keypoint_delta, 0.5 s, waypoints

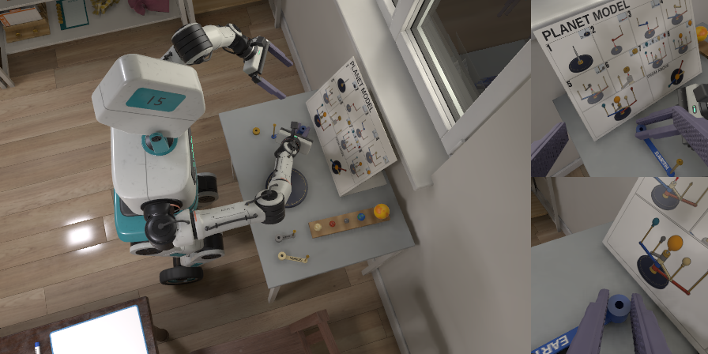R 189 1618 817, 32 64 70, 91 0 -42, 27. L 103 1381 887, 72 68 -17, -20 -4 -98, 128. Base. Camera 1646, 2 93 35, 100 -3 0

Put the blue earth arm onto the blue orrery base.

R434393425607500432544500438 L500500500 B500500500
